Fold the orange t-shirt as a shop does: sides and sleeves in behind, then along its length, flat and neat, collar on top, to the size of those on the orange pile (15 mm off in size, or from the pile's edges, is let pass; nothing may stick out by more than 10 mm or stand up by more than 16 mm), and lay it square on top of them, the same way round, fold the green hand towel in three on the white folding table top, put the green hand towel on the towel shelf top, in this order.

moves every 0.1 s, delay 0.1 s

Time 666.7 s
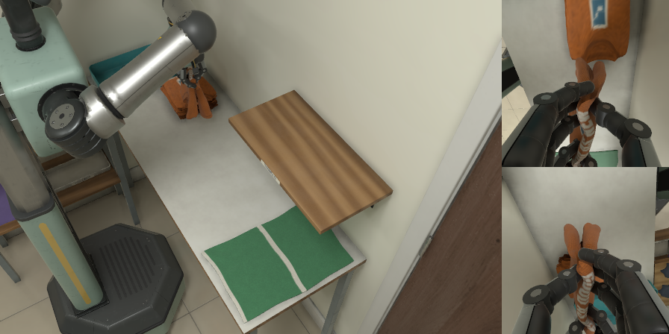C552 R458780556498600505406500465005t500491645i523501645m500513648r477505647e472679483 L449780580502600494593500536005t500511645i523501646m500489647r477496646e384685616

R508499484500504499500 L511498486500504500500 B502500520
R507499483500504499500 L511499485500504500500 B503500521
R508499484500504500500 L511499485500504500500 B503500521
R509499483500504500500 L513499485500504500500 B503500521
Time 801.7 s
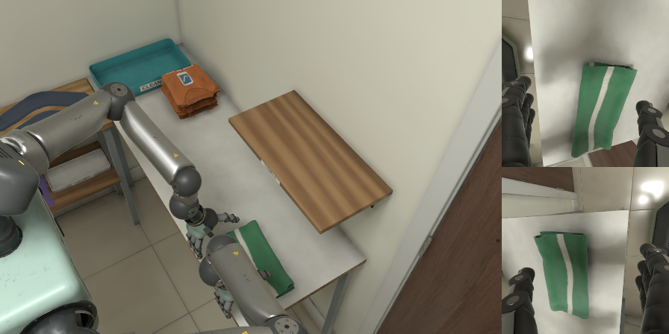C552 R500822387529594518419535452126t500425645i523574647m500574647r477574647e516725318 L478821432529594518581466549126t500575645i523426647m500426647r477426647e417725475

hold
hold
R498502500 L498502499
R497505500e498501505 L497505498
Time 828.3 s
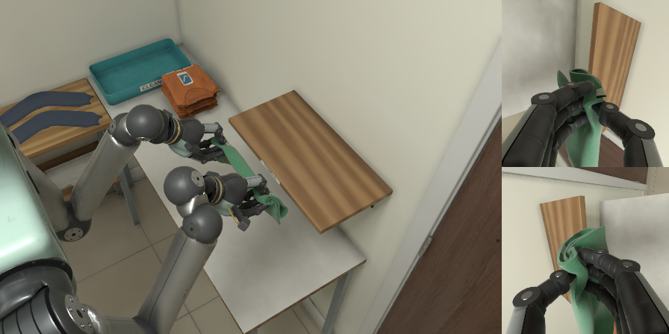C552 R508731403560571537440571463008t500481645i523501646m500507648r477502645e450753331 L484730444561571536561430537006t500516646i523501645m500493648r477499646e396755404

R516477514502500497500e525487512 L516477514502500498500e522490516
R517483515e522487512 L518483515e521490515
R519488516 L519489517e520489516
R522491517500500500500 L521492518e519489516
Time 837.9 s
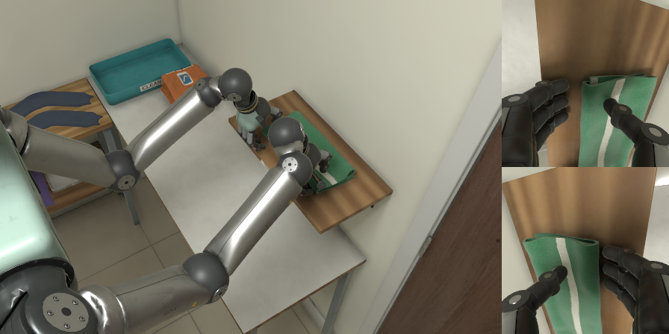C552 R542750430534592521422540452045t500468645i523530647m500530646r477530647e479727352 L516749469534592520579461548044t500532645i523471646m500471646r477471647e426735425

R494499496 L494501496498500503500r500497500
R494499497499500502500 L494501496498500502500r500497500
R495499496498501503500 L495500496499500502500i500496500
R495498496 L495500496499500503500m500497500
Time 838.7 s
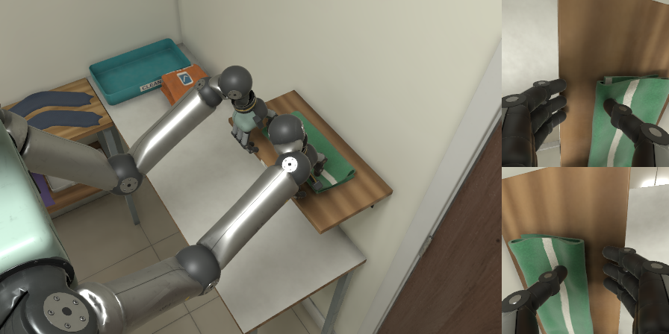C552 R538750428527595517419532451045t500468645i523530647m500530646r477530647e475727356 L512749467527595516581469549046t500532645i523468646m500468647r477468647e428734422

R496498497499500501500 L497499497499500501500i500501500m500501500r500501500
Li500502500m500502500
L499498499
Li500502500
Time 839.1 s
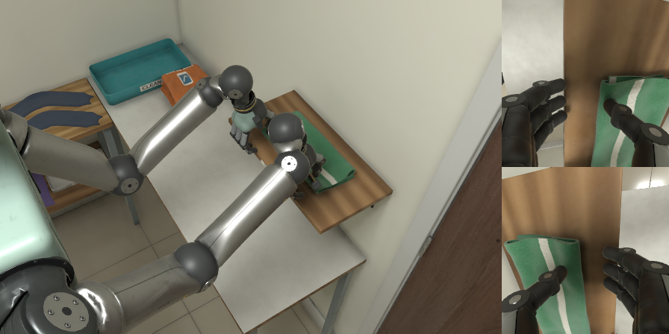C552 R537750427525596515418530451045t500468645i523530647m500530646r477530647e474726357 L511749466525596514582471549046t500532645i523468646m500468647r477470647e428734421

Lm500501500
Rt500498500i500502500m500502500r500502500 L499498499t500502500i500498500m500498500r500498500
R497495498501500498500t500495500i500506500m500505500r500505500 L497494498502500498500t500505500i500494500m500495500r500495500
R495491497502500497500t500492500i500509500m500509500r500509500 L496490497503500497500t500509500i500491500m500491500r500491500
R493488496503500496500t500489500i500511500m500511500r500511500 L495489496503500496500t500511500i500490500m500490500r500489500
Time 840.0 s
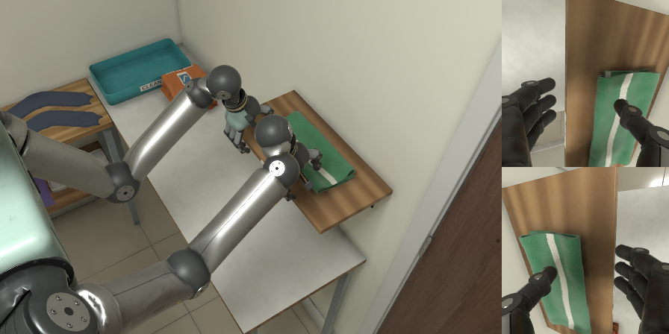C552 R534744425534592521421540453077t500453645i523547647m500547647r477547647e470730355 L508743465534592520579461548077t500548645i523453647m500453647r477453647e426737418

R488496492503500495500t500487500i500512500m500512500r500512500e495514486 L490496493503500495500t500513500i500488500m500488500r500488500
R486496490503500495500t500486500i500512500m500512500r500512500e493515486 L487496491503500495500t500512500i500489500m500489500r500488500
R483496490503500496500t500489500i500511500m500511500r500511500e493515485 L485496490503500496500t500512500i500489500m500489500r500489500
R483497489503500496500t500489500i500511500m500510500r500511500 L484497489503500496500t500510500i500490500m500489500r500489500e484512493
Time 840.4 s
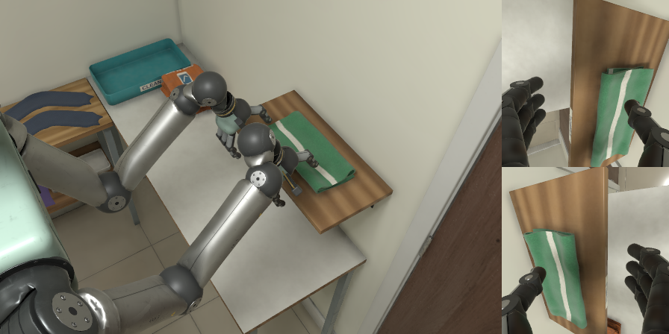C552 R529742422540588525425548455106t500438645i523562647m500561647r477562647e466737350 L504742462540588524575453546106t500562645i523439647m500439647r477438647e420742415

R482498488503500495500t500490500i500511499m500507500r500511499 L483497488503500495500t500510500i500490500m500489499r500492500e479514495
R481498487503500495500t500494501m500507500 L482498488503500495500t500506501i500493500r500493500e476515497
R481499487503500495500t500495500i500503500m500505500 L482498488503500495500t500505500e474514498
R482499488503500495500 L483499489503500495500t500504499i500499500e477512497
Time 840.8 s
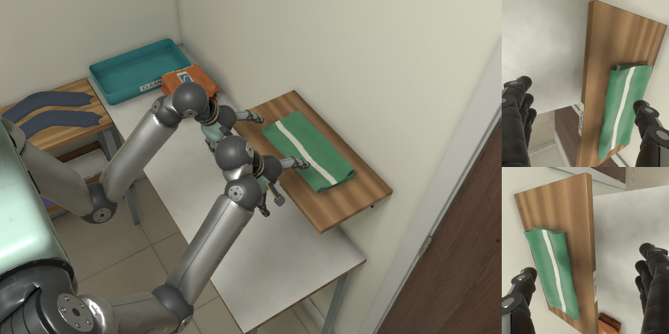C552 R521741417547584529428555457126t500427646i523574646m500573647r477574646e461744343 L497741457547584528572445543126t500572646i523426647m500426646r477427647e411748411

R484500489502500496500t500498499 L484500490503500496500e479510495
R485501488502500497500 L484501490502500497500e481509494
R486502487502500497500 L485501491501500497500
R486503487 L485503491502500497500
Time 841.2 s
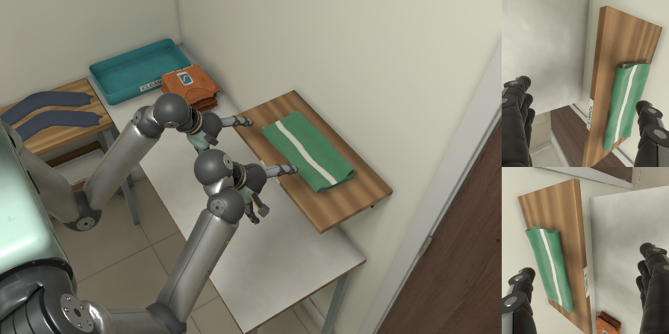C552 R514742412552579532432561459126t500425645i523574647m500574647r477574646e458749336 L490741453552580531568440541126t500575645i523426647m500426646r477426647e401753409

R487504486501500498500 L484504491502500497500
R488506485502500497500 L484506492501500498500
R489507485 L485507492501500498500
R490507485501500498500 L486508492502500498500
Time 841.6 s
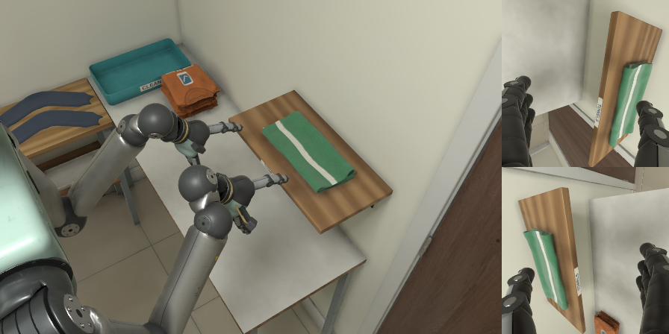C552 R510743407555577533434564461126t500425645i523574647m500574647r477574646e455753327 L484743450555577533566436540126t500576645i523426647m500426646r477426647e392756407

R491508485501500498500 L486508493502500498500
R492509485501499498500 L486509494501501498500
R492510485502499498500 L486510494501501497500
R493509485502500498500 L487509494
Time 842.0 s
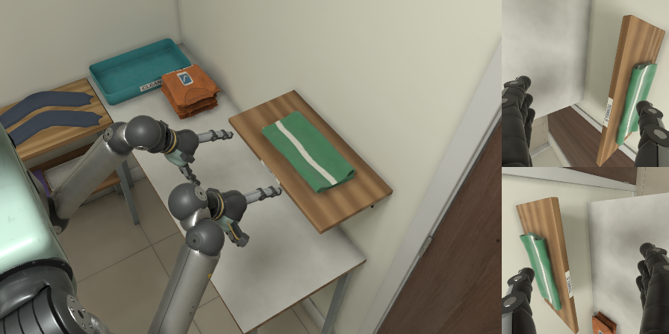C552 R506748400557574535437567462126t500425645i523574647m500574647r477574646e454755317 L478747447558574534564433538126t500576645i523426647m500426646r477426647e380759408

R493510485501500498500 L488510494501500498500
R494510486501500498500 L489510495501500498500
R495510488501500498500 L489510497502500498500
R496509488 L490509498
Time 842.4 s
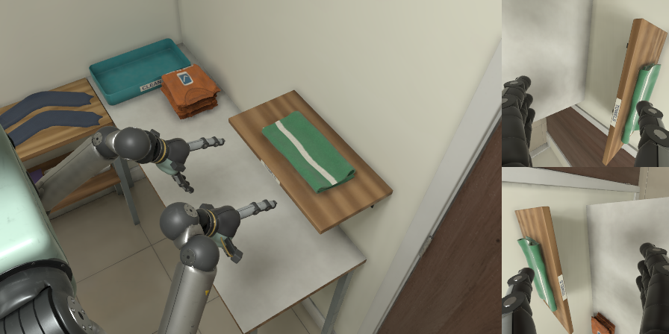C552 R503752394560571537439570463126t500425645i523574647m500574647r477574646e458755305 L473752445560572536561430537126t500576645i523426647m500426646r477426647e367758416

R496509489501500499500 L491509498501500498500
R496508490501500499500 L493508496
R497506491 L493507498501500499500
R498504494 L495505498
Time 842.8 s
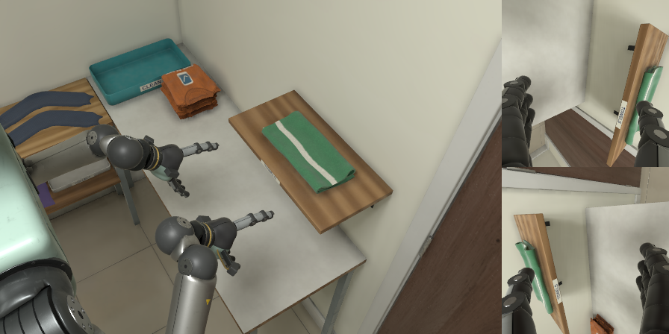C552 R502756390561570537440572464126t500425645i523574647m500574647r477574646e464753295 L469755444561570537560428536126t500576645i523426647m500426646r477426647e357753435

hold
hold
hold
hold
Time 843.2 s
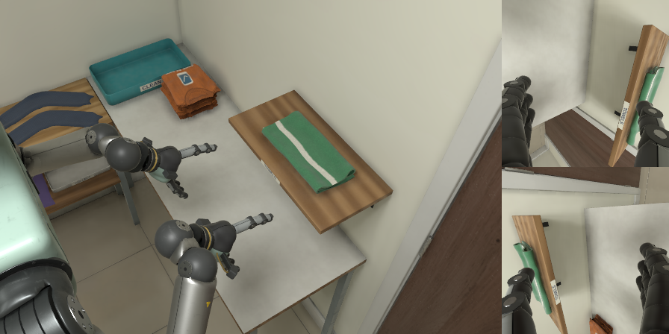C552 R501757389561570537440572464126t500425645i523574647m500574647r477574646e465752293 L469756444562570537560428536126t500576645i523426647m500426646r477426647e355749441

hold
L500500499
hold
hold
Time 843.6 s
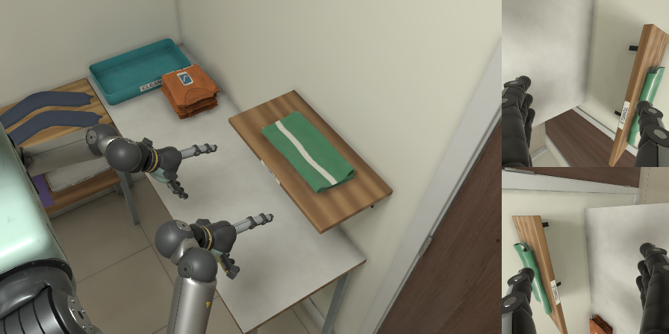C552 R501757389561570537440572464126t500425645i523574647m500574647r477574646e465752293 L469757443562570537560428536126t500576645i523426647m500426646r477426647e355749442

hold
hold
hold
hold
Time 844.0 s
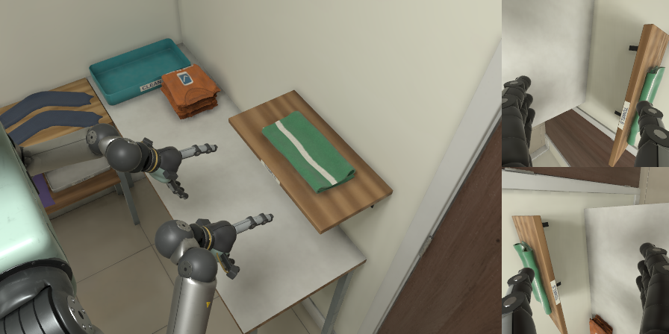C552 R501757389561570537440572464126t500425645i523574647m500574647r477574646e465752293 L469757443562570537560428536126t500576645i523426647m500426646r477426647e355749442

hold
hold
hold
hold
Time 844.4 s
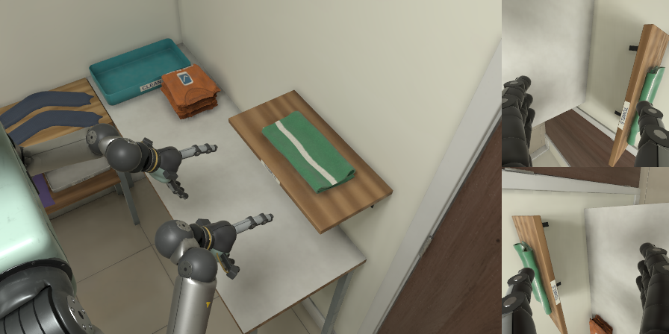C552 R501757389561570537440572464126t500425645i523574647m500574647r477574646e465752293 L469757443562570537560428536126t500576645i523426647m500426646r477426647e355749442

done
